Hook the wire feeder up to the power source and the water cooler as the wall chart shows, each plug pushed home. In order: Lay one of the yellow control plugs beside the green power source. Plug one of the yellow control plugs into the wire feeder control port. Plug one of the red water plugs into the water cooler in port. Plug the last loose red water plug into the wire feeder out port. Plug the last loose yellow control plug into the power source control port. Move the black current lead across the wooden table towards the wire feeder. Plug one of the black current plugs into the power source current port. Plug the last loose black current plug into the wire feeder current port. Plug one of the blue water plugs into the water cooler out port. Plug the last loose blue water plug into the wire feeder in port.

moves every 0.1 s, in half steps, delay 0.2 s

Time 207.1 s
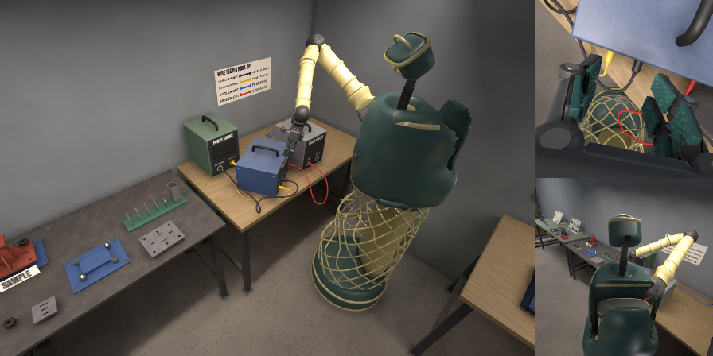C540 R530710556477597495527511595059e568596662

R369492501501496516500e470510481
R368500499500498513509e464514474
R368500499500498513500e460514469
R369504501508500504500e448512452
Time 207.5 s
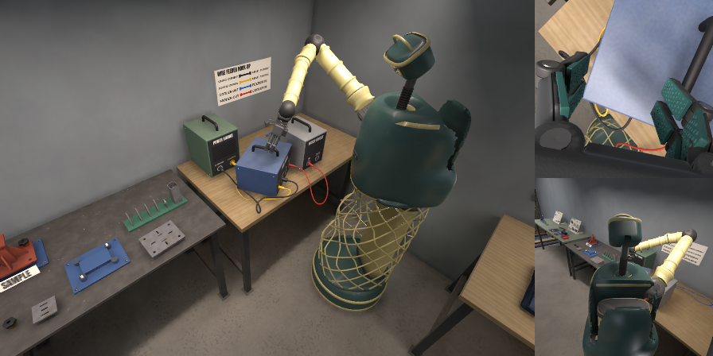C540 R500702557464593494523515596085e566596660

R369506501516502492500e432508424
R377514500528508478500e419506393
R398526499540512463500e406512363
R434548499544514455500e404530356
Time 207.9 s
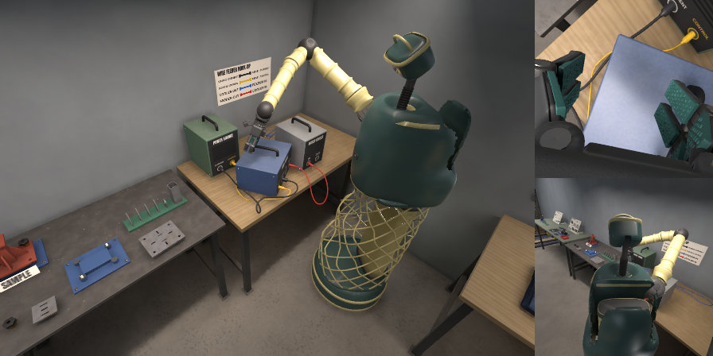C540 R472703557467594502524506597090e555598649

R473578503542516456500e411550366
R498590505533512467500e433556398
R504578505518506483500e460546444
R504548505506502494500e480528477
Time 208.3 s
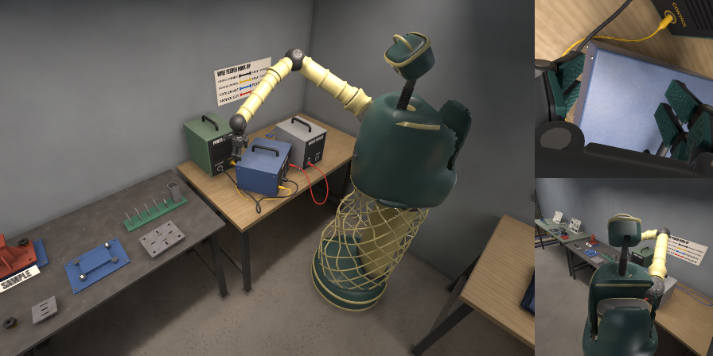C540 R461716558501595532530469590090e535605621

R503518503e491512493
Re499500498
R501500497
hold
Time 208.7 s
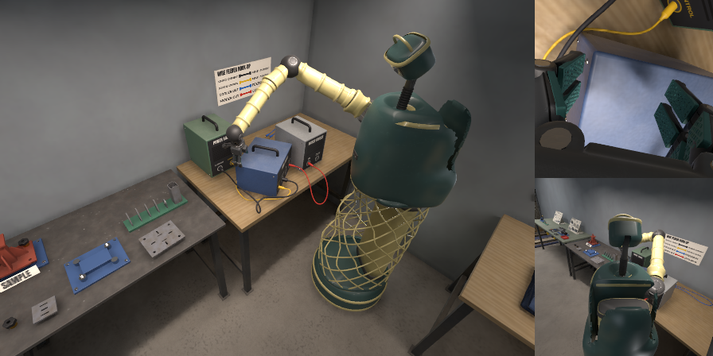C540 R461725559506593537529463588090e529611614

R501512502
R502530506
R505538509e491520503
R506530511e494518508
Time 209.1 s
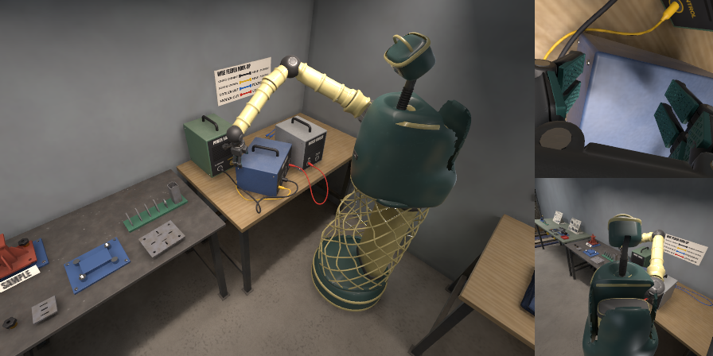C540 R461727559506593537529463588090e529612613

R504516511e499510509
R505504513e501502510
R505498513e503496509
R505496515502500499500e505496509
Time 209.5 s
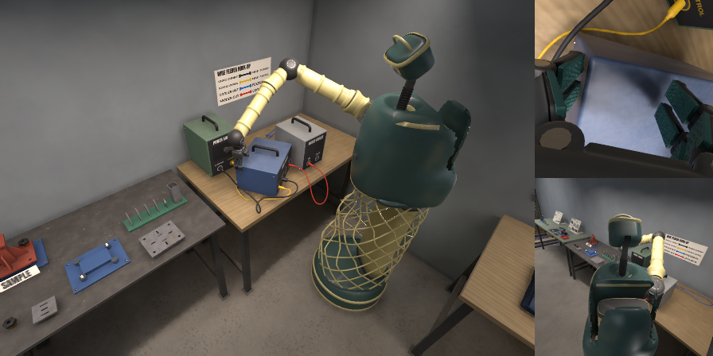C540 R462732561506593537529463588091e528615615

R505492520e506496511
R507490525502500499500
R507490527502500499506
R508492529
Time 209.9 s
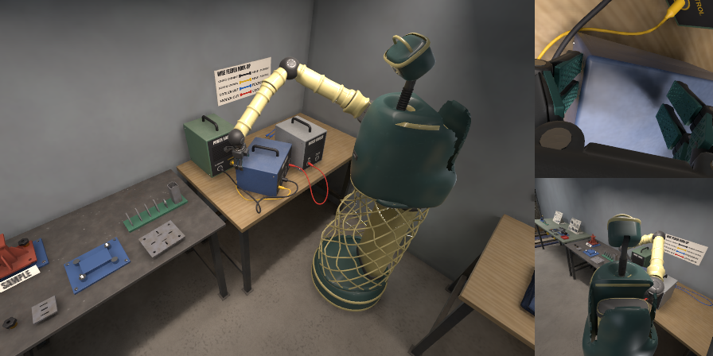C540 R462732561506593536530464588094e529615616

R507490532
R506490536
R505488539506500498500
R502488542505500496490
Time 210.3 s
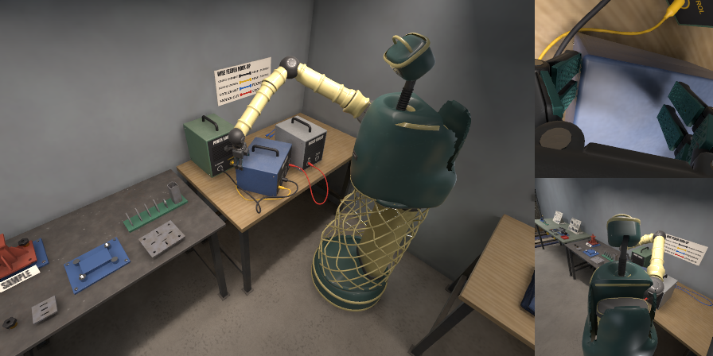C540 R462732562505593535532465588097e529614618

R502490544505500496500
R504492547508500497495
R504492549507500496500
R504492547505500496500
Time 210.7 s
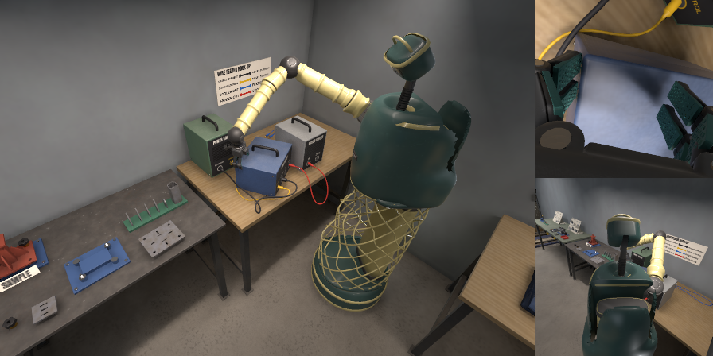C540 R461731563506594535534466587095e530614619

R503492546505502496500
R504494547
R504494547508502497500e502504512
R506494547
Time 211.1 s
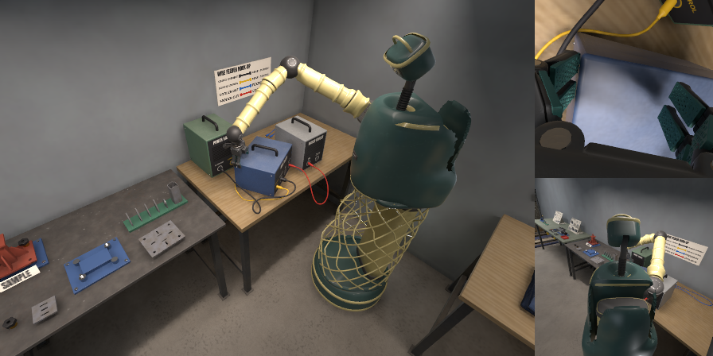C540 R460731566507594534536466587098e530614620

R506494547508502497500
R506496547508502497500
R506496547507502496500
R504496549509504495500
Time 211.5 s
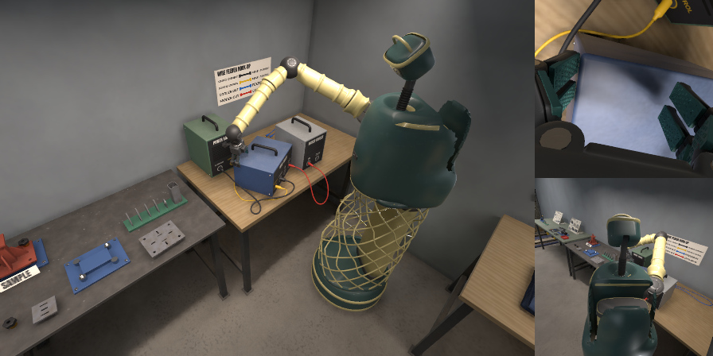C540 R459731568508594533539466586098e530615621

R504496549509504497500
R505496551508504497500
R505496551508504497500
R506498549508504497500
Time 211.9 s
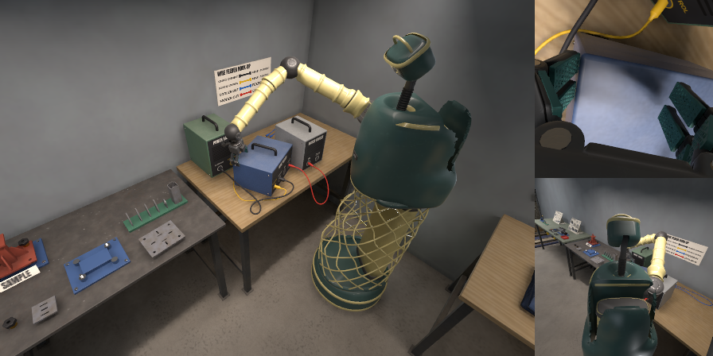C540 R458731570509594533541466585098e530615622

R506498549507504496500
R506496549509504497500
R507496551509504497500
R509498550509504497500
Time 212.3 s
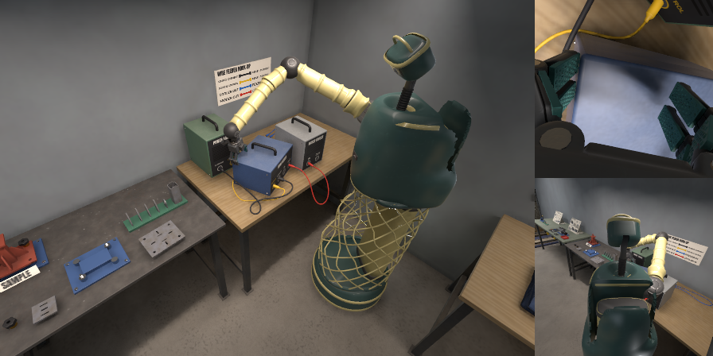C540 R457731572511594532544467584098e531616623

R509498550509504497500
R509498550509506497500e501504508
R509498550
R509498552509506497500
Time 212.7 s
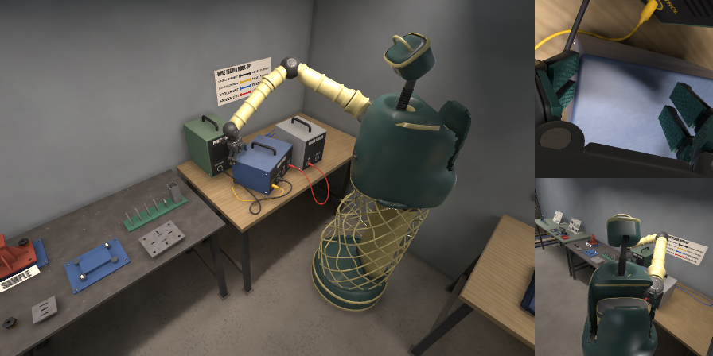C540 R456731575511594532546466582099e531616624

R509498552509506497500
R509498552509506495500
R511498551509506495500
R511498551509506495500
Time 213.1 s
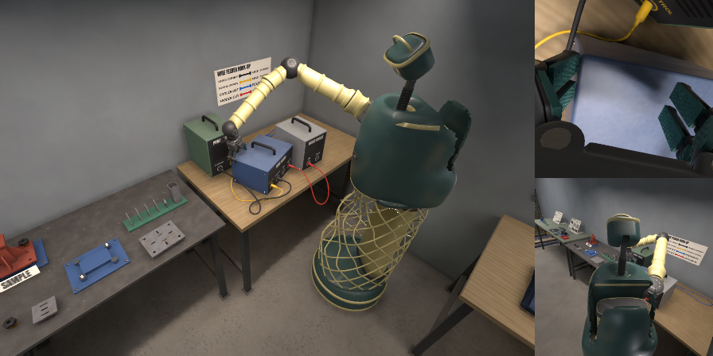C540 R455731577512594532549467581099e531616625

R511498551509506497500
R511500551509506497500
R514498552511506496500
R513500550509506495500
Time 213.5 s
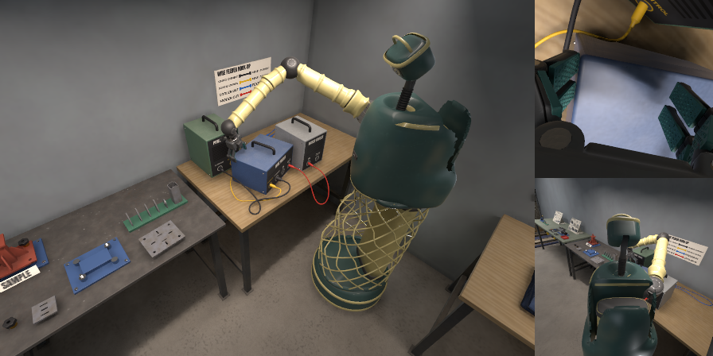C540 R454731579513594531551467579099e531617627

R515500550509506495500
R514500548
hold
R517500537
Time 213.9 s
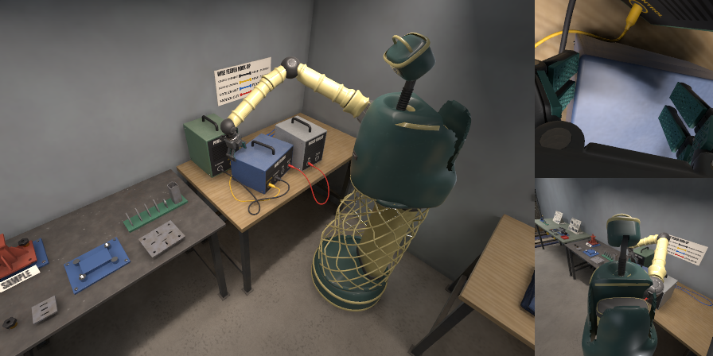C540 R454731582514594530554467578099e532617627

R517500530509502495500
R513500525e497506497
R510500522
R509502520
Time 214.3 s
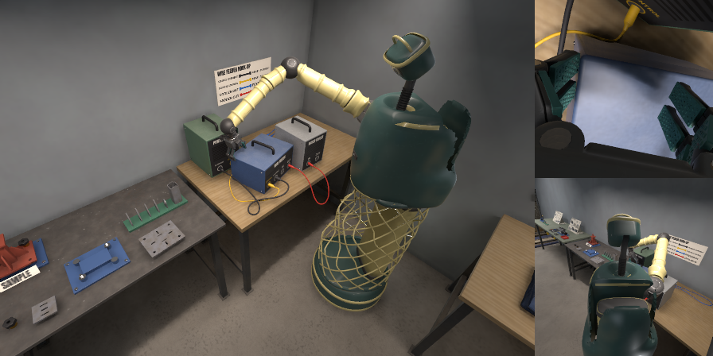C540 R454730582514594531554466577098e532617627

R505502515
R504502511
R501502510
R501504508
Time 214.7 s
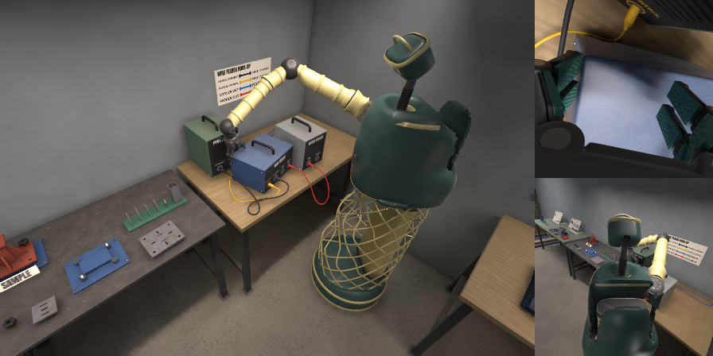C540 R453730582515594532554465576094e531618626

R498502505
R497500503
R496496499
R496490495
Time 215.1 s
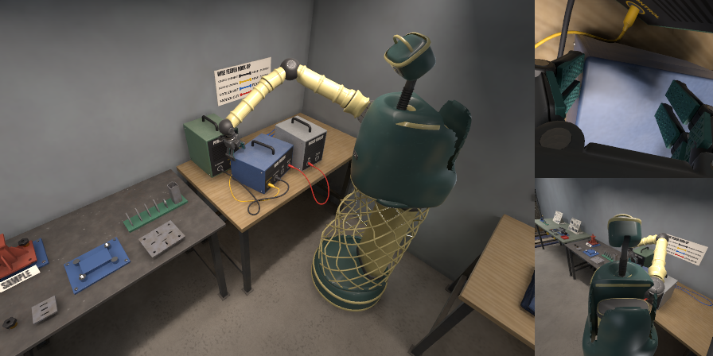C540 R453730581516593533554464576091e530618624

R495478491502500499500
R494466489
R495460491e506486498
R498458494e507486502
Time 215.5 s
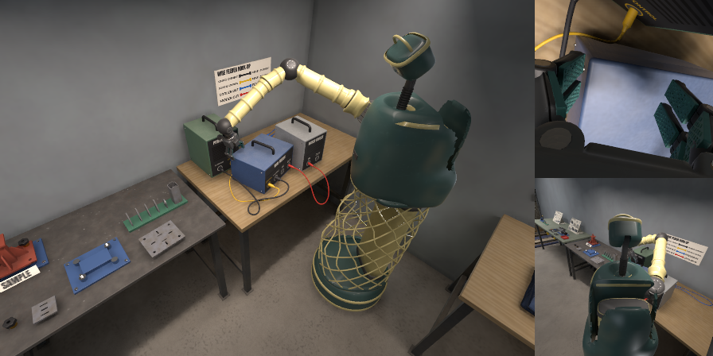C540 R451727580516593534554463575090e529618622

R499462498e507484502
R500470500
R499482498
hold
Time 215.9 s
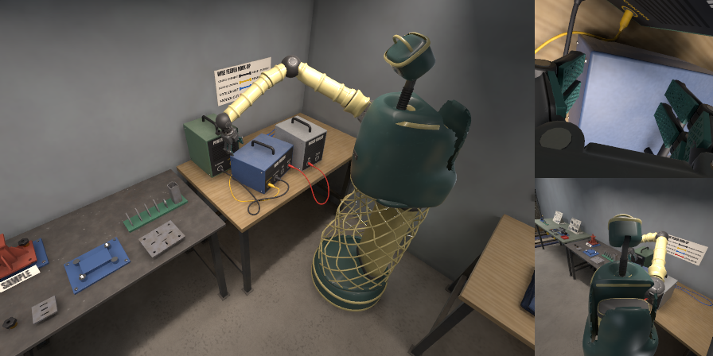C540 R451718579516593534554463575090e531614622

hold
hold
hold
hold
hold
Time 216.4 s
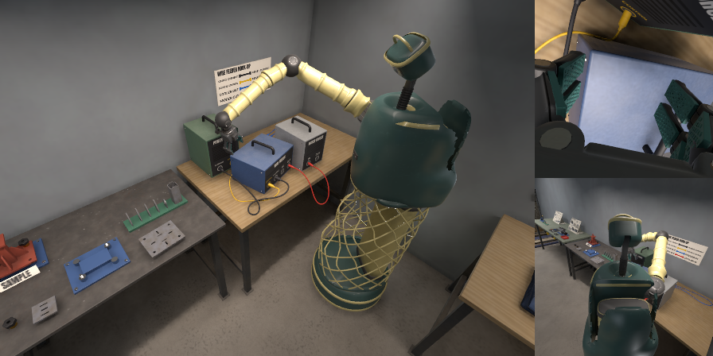C540 R450717579516593534554463575090e531613621

R502498499
hold
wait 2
R512480523498500505500
R523462549493496511500e545464569
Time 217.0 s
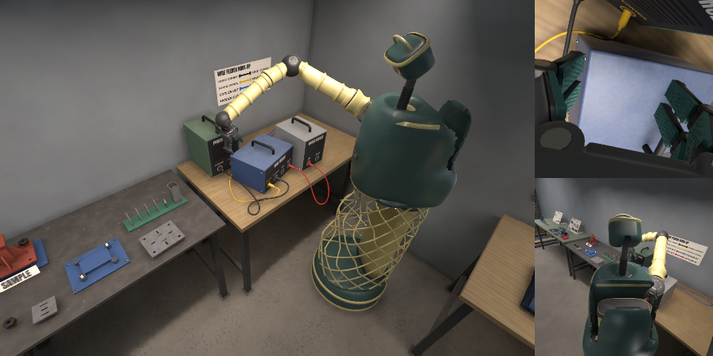C540 R451717579516592534554462575090e531613621

R532456561486488526500e574456610
R532464561478480541496e598460636
R532470557476474548500e612474646
R531472553477470550500e618490641
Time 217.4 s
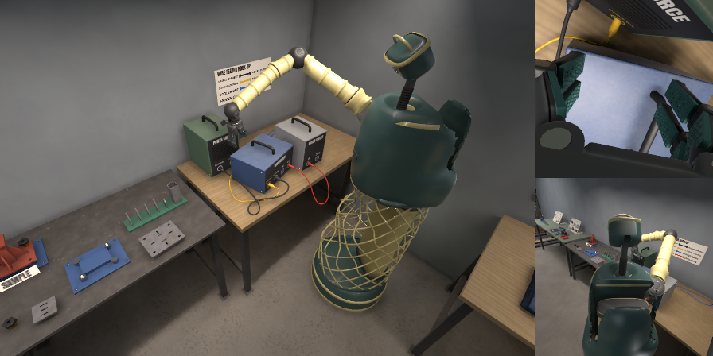C540 R455711588505595530554472580090e541606635

R536472562483468544493e621494625
R550470584495466529500e623508618
R557478603507464514494e618526609
R554496615518466502500e601536590
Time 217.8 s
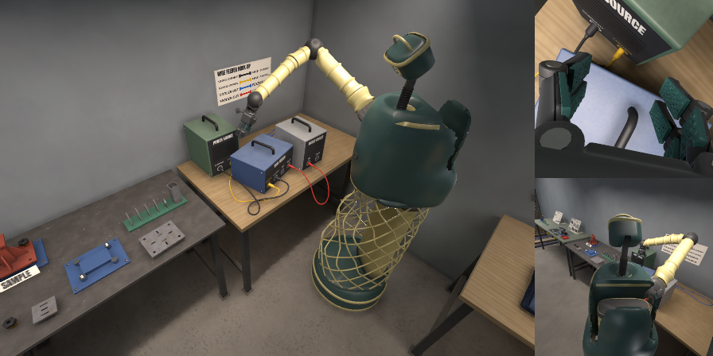C540 R463703603463592510535504593079e567602665

R549516618524468496494e584538571
R543532618526466491500e573542559
R539544618526466491493e564546550
R534554617526466491500e555548544
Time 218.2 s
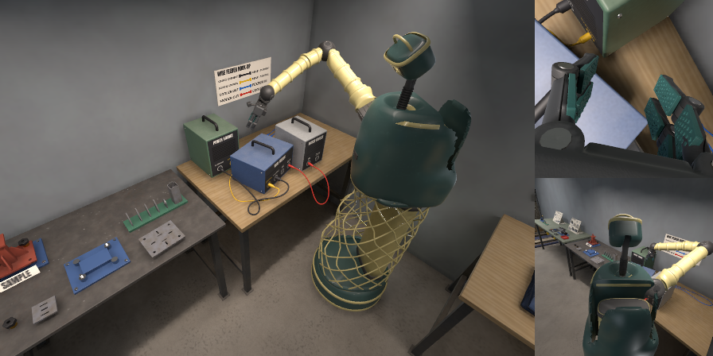C540 R474703626457590510512495599067e590610686

R531560614528466488494e550550540
R530562612528466488500
R530560612526466489497
R530558612526466489500e548550530
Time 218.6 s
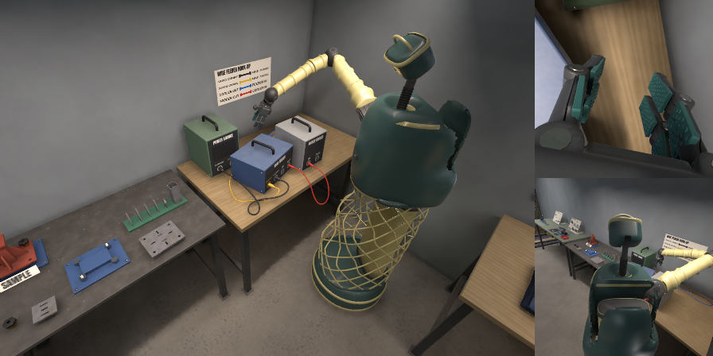C540 R483716655460590517481474595053e604621697

R532560616525466487500e548552528
R532562616525468487500e546552524
R530562617523468488500e543550519
R532562616521470487500e537544515
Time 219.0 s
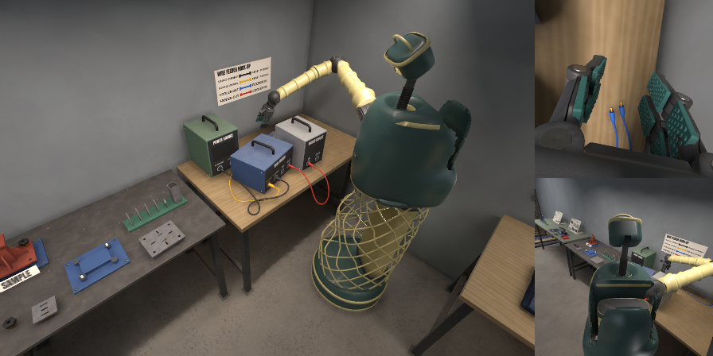C540 R490729679463590522454461580050e616634704

R531556608511472482500e529532511
R528552592493474475500e513524506
R525548580481476470500e489508499
R522542564478482474500e470490493
